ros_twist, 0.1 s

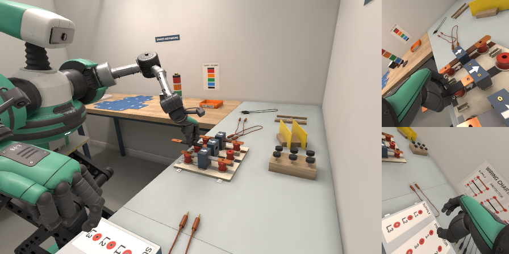R 457 -411 993, 0 1 -100, 99 16 0, 40, tips 15 19 124, 24 74 125, 6 74 126, -10 41 66, -22 39 60. L 539 146 853, -2 1 -100, -31 -95 0, 16, tips 15 -31 124, 24 -62 125, 6 -62 125, -10 -42 56, -22 -42 51. Base. Camera 685 -607 1216, -18 92 -36, 98 17 -6

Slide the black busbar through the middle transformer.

right_twist: {linear: {x: 0.000, y: 0.000, z: 0.000}, angular: {x: 0.00, y: 0.00, z: 0.00}}
right_gripper: {position: 0.040}
right_thumb: {thumb_x: 0.000, thumb_y: 0.000, thumb_z: 0.000}
right_index: {index_x: 0.000, index_y: 0.000, index_z: 0.000}
right_middle: {middle_x: 0.000, middle_y: 0.000, middle_z: 0.000}
right_ring: {ring_x: 0.000, ring_y: 0.000, ring_z: 0.000}
right_little: {little_x: 0.000, little_y: 0.000, little_z: 0.000}
left_twist: {linear: {x: 0.000, y: 0.000, z: 0.000}, angular: {x: 0.00, y: 0.00, z: 0.00}}
left_gripper: {position: 0.001}
left_thumb: {thumb_x: 0.001, thumb_y: 0.059, thumb_z: 0.019}
left_index: {index_x: -0.001, index_y: -0.025, index_z: 0.006}
left_middle: {middle_x: 0.004, middle_y: -0.025, middle_z: 0.011}
left_ring: {ring_x: 0.000, ring_y: 0.000, ring_z: 0.000}
left_little: {little_x: 0.000, little_y: 0.000, little_z: 0.000}
cmd_vel: {linear: {x: 0.000, y: 0.000}, angular: {z: 0.00}}
